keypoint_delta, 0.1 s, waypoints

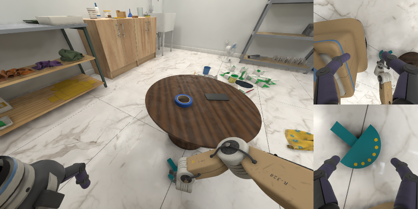R 150 774 202, 14 93 35, 94 -1 -35, 108, tips 0 -63 146, 0 62 147. L -161 290 18, 0 100 0, -4 0 100, 65, tips 0 41 146, 0 -41 146. Base. Head -7 41. Camera 867, 0 66 75, 100 0 0

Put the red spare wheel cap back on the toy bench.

R500499500503500499495501502t500501500i500500500 L500501500498500504500500495t500500500i500500500 B500500500 E495501
